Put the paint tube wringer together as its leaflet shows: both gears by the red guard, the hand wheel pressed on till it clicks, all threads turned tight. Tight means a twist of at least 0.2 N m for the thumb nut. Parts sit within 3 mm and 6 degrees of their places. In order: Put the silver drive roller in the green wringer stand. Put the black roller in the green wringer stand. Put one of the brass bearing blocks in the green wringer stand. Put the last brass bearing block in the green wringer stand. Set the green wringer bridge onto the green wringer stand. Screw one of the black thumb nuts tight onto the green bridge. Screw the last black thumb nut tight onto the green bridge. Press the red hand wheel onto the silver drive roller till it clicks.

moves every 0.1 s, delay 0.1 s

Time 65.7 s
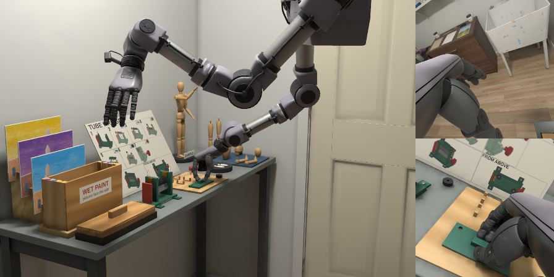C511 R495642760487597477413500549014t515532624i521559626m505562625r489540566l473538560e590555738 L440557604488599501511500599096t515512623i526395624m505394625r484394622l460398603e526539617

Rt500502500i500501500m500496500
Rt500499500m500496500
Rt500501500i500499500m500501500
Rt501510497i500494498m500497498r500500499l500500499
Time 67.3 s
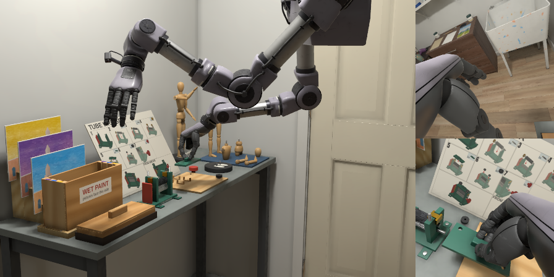C511 R481614742487597478413500549007t515536624i521557625m505557625r488541557l473539553e590556732 L440557604488599501511500599096t515512623i526395624m505394625r484394622l460398603e526539617

R465483459
R464494456
R463502455
R468510461
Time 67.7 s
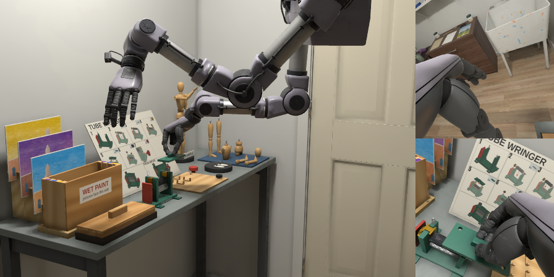C511 R466609725488597477412500548007t515536624i521557625m505557625r488542556l472539551e576559715 L440557604488599501511500599096t515512623i526395624m505394625r484394622l460398603e526539617

R476513471
R486510483
R495504494
hold
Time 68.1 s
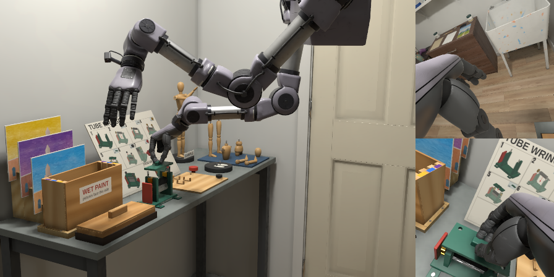C511 R457613714488597477412500548007t515536624i521557625m505557625r488542556l472539551e565558704 L440557604488599501511500599096t515512623i526395624m505394625r484394622l460398603e526539617

hold
hold
R501502501501500502500
R501504501503501503500
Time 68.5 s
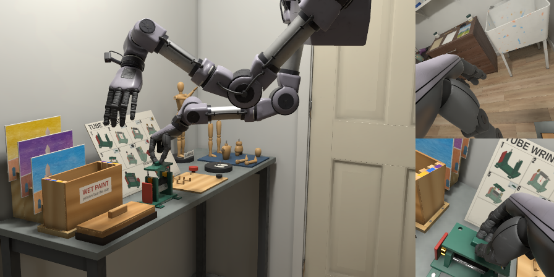C511 R457613714487596477412500548007t515536624i521557625m505557625r488542556l472539551e565558703 L440557604488599501511500599096t515512623i526395624m505394625r484394622l460398603e526539617

R502506500502501502500
R501505499
R500503501
hold
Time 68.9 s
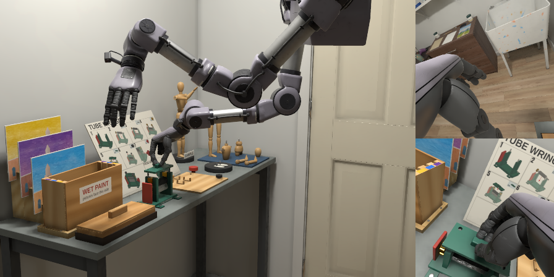C511 R458615714485597479413497549007t515536624i521557625m505557625r488542556l472539551e567558703 L440557604488599501511500599096t515512623i526395624m505394625r484394622l460398603e526539616

R500500500
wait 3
R500504500
R500508500
R500510500
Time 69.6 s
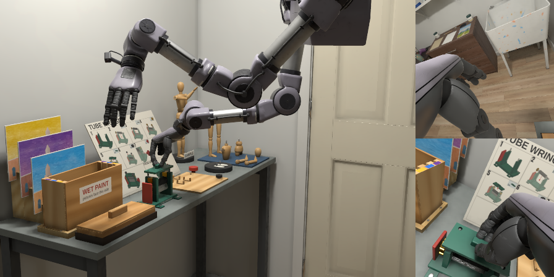C511 R458616714485597479413497549007t515536624i521557625m505557625r488542556l472539551e566558703 L440557604488599501511500599096t515512623i526395624m505394625r484394622l460398603e526539617

R499508500
R500505500
hold
hold
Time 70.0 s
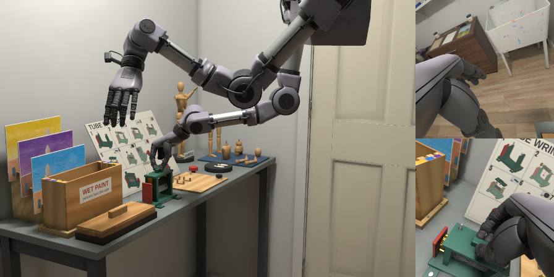C511 R458619714485597479413497549007t515536624i521557625m505557625r488542556l472539551e566558703 L440557604488599501511500599096t515512623i526395624m505394625r484394622l460398603e526539617

Rt503519493i499488496m500490495r500501499l500501500
hold
hold
R500501500
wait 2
Rt501510497i500494498m500495498
Rt500501500i500500501m500499500
Rt500499500i500501500m500501500
hold
Rt500500499i500501499m500501499
Rt500499500m500501500
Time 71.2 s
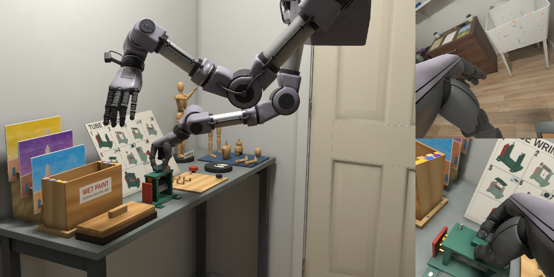C511 R458620714485597479413497549011t515533624i521559626m505559625r488543556l472540551e566558703 L440557604488599501511500599096t515512623i526395624m505394625r484394622l460398603e526539617

Rt500495500i501505500m500505500r500500501
R500500500t500492500i501509500m500509500r500498505l500498504
Rt500490500i501511500m500511500r500499505l501497505
Rt500494500m500507501r500499505l501498506
Rr500499505l500499504
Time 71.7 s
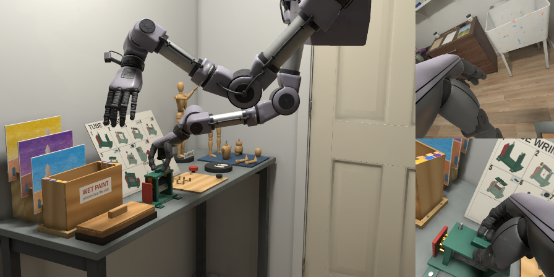C511 R458620714485597479413497549027t515526624i522568625m505568625r488542560l473538554e566558703 L440557604488599501511500599096t515512623i526395624m505394625r484394622l460398603e526539617

Rr500499504l500500503
R503493504500499500500r500499503
R508481510501496499500r500499502
R517478522502492498500
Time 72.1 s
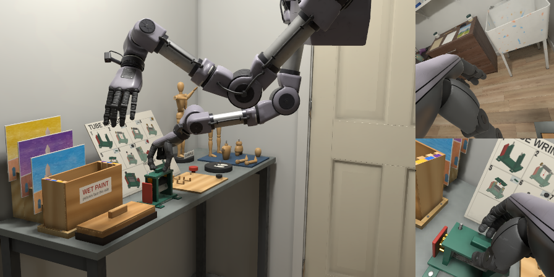C511 R458619715485597479413497548033t514523624i523571625m505571626r489541565l473537559e566558704 L440557604488599501511500599096t515512623i526395624m505394625r484394622l460398603e526539617

R527485534503487496500
R534496543504484496500
R536505546504483497500
R537512546504484498500
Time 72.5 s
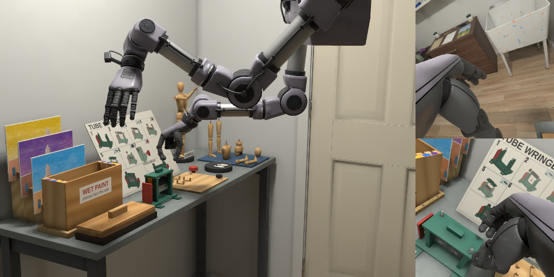C511 R468613727492598482406498533033t515523624i523571625m505571626r489540566l473538559e576559717 L440557604488599502512500599096t515512623i526395624m505394625r484394622l460398603e526539616

R536516545504485499500
R535517544504486499500
R535518545504486499500
R535518545504486499500
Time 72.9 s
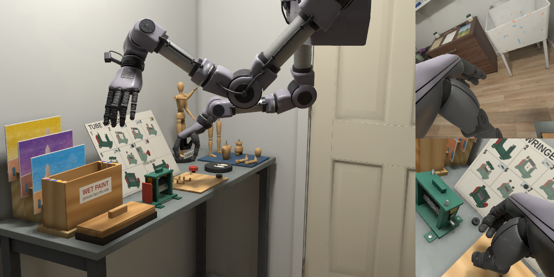C511 R484618746498599487401499512033t514523624i523571625m505571626r489540566l473538559e588554739 L440557604488599501512500599096t515512623i526395624m505394625r484394622l460398603e526539616

R535518544504487500500
R535518543504487500500
R537518545504486499500
R537515542504487500500
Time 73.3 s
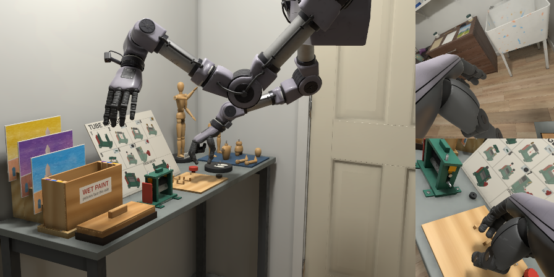C511 R499626765500600493400500491033t514523624i523571625m505571626r489540566l473538559e595544757 L440557604488599501512500599096t515512623i526395624m505394625r484394622l460398603e526539616

R541512538505487501500
R534509528505490501500
R518504514
R504501503500498500500
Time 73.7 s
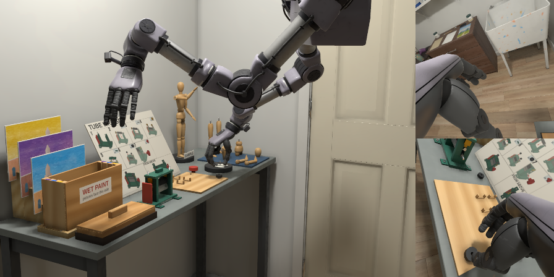C511 R514631781500600500403500474033t514523624i523571625m505571626r489540566l473538559e598534769 L440557604488599502512500599096t515512623i526395624m505394625r484394622l460398603e526539616

hold
hold
hold
hold
